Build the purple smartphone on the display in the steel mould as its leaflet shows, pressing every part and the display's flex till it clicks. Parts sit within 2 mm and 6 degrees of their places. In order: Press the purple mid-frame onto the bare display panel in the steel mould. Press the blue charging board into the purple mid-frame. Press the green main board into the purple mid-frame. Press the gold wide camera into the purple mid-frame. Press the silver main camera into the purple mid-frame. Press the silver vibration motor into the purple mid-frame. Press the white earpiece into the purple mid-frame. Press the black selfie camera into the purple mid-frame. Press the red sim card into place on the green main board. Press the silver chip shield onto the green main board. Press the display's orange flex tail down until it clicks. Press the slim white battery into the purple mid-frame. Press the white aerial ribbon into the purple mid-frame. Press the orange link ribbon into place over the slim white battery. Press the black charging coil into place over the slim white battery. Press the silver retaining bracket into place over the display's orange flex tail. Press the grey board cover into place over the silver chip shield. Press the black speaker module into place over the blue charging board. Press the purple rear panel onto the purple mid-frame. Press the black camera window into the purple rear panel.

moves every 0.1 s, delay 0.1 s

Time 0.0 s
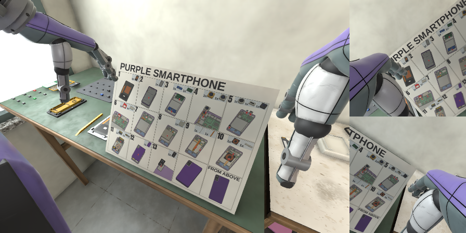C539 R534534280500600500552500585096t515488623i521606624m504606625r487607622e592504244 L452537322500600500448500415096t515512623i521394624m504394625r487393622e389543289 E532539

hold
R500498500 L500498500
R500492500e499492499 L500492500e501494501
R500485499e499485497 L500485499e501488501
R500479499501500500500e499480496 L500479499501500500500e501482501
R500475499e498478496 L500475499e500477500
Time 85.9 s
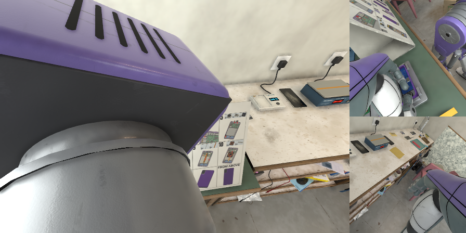C550 R574533254500600500594500534096t515488623i521606624m504606625r487607622e588505182 L423631281486599493402485487004t517467606i518440608m506457574r490460566e442550339 E570550

L499495500499498498500t499515501i498484500
L499493500498497496500t498516506i498483506
L499492500498496496500t497516512i498482515
L499493501499496496500t499515515i499487515
L500493501499496496500
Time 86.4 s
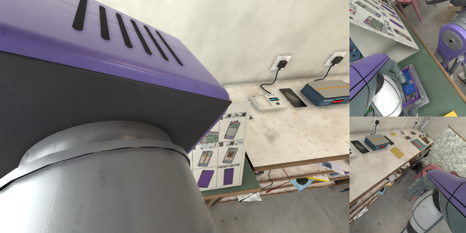C550 R574533254500600500594500534096t515488623i521606624m504606625r487607622e588505182 L423628281492599490402490482038t515489615i515414619m506457574r490460566e441549338 E570550

L501493500498496496500
L503495501498496496500
L505497502499497496500
L506498502499497496500
L507499502499496495500
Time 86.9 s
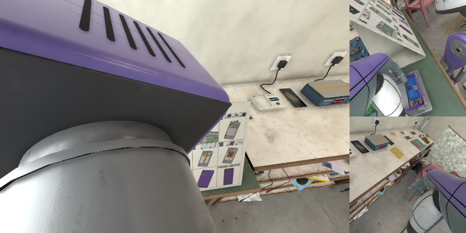C550 R574533254500600500594500534096t515488623i521606624m504606625r487607622e588505182 L425625282500599487403497476047t515496623i515411624m506457574r490460566e441550338 E570550

L507500502499496495500
L506501502499496496500
L506501503499496496500
L507500502499497496500
L507500502499497496500
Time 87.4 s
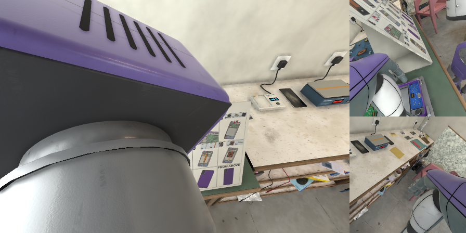C550 R574533254500600500594500534096t515488623i521606624m504606625r487607622e588505182 L429625283509598485405504468047t515496623i515411624m506457574r490460566e440551337 E570550

L506500502500496496500
L506500502500496496500e496499498
L506500502499496496500e497500498
L504501502499498497500
L504502501
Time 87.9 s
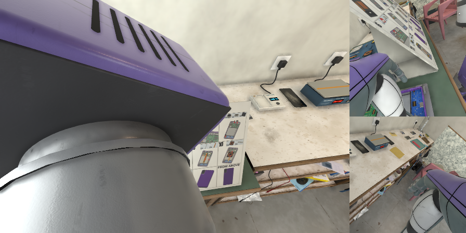C550 R574533253500600500594500534096t515488623i521606624m504606625r487607622e588504182 L432625284518597485408511462047t515496623i515411624m506457574r490460566e439551337 E570550

L502502500
L501502500
L500502500500499500500
L500502500
hold
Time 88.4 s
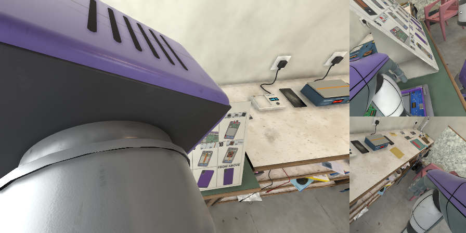C550 R574533254500600500594500534096t515488623i521606624m504606625r487607622e588504182 L433626284518597485408511461047t515496623i515411624m506457574r490460566e439552336 E570550

Lt499500500
hold
hold
L502493506
L505487514501501500500t500499498i500503495
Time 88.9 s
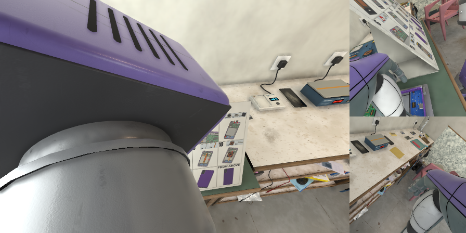C550 R574533253500600500594500534096t515488623i521606624m504606625r487607622e588504182 L433626284518597485408511461047t515496623i515411624m506457574r490460566e439552336 E570550

L511488527501502501500t500494493i500508487
L516494539501503502500t501488484i501511484
L519497546502503503500t501488485i501510488
L519499547502503503500t501489490i501510495
L519499546501503502500t501491496i501510499
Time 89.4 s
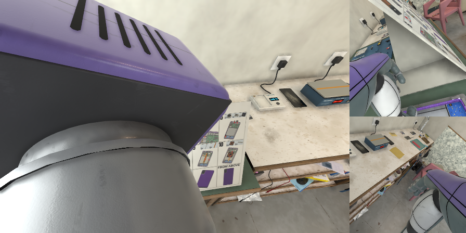C550 R574533254500600500594500534096t515488623i521606624m504606625r487607622e588504182 L441622303514598487406508466028t516483608i516424608m506457574r490460566e448536344 E570550

L520499545502503502500t501488499i501512500
L524499542502503503500t501491500i500505500
L530500538502503503500t501494500i501505500
L537500531502503502500t501497500
L543499525502503502500t499506499i500503499m500500499
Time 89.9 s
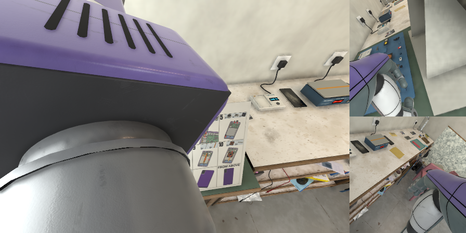C550 R574533253500600500594500534096t515488623i521606624m504606625r487607622e588504182 L454622326508599489404505472009t517470606i518435608m506457574r490460566e458516347 E570550

L545499518502503502500t499505499i500503499m500500498r500500498
L548499515502503502500t500499500i500501500m500499500r500500501
L548500514502503502500t501497501r500500501
L546502513502503502500t501496501r500500501
L543508512503503502500t500501500i500501500m500500501
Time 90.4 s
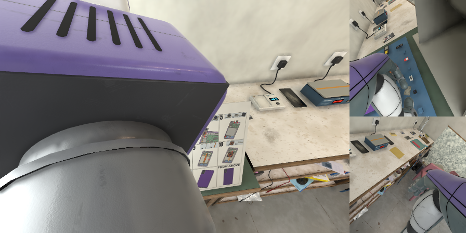C550 R574533253500600500594500534096t515488623i521606624m504606625r487607622e588504182 L480622336503600492403501477009t517471606i518438608m506456574r490460566e464503345 E570550

L538514510503503502500t500500499m500500499r500500498
L522516506m500500501r500501500
L507515502501501500500t500498499m500500499r500500499
L501509500t500498500m500500498r500500499
L500502500500500500500m500500497r500499498
